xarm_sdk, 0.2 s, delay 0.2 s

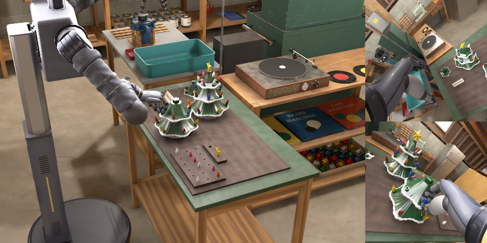R 433 -97 944, 35 1 -94, 92 -20 34, 5, tips 14 36 125, 24 55 126, 6 56 125, -10 43 57, -22 42 52. L 520 241 1308, 0 0 -100, -100 0 0, 96, tips 15 12 123, 21 -106 124, 4 -106 125, -13 -107 122, -28 -104 102. Base. Camera -143 -1928 2037, 30 80 -52, 94 -35 -1
right.set_servo_cartesian([432.8, -97.4, 944.4, 159.8, -4.5, 79.4])
right.set_gripper_position(40)
right.move_thumb(14.5, 36.4, 124.6)
right.move_index(24.2, 55.4, 126.2)
right.move_middle(5.9, 56.5, 125.4)
right.move_ring(-10.0, 42.9, 56.5)
right.move_little(-21.8, 41.6, 51.6)
left.set_servo_cartesian([520.0, 241.1, 1308.2, 180.0, 0.0, -90.0])
left.set_gripper_position(850)
left.move_thumb(15.1, 12.0, 123.1)
left.move_index(21.1, -105.7, 124.2)
left.move_middle(4.0, -106.2, 125.3)
left.move_ring(-12.5, -106.9, 121.5)
left.move_little(-28.1, -104.4, 102.2)
base.move(0.0, 0.0, 0.0)

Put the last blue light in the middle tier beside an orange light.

right.set_servo_cartesian([432.3, -97.8, 945.6, 159.8, -4.5, 79.3])
right.set_gripper_position(135)
right.move_thumb(14.4, 31.1, 124.5)
right.move_index(24.1, 62.7, 125.6)
right.move_middle(5.8, 63.2, 125.3)
right.move_ring(-10.0, 42.5, 57.4)
right.move_little(-21.2, 40.7, 52.3)
left.set_servo_cartesian([520.4, 241.1, 1308.2, 180.0, 0.0, -90.0])
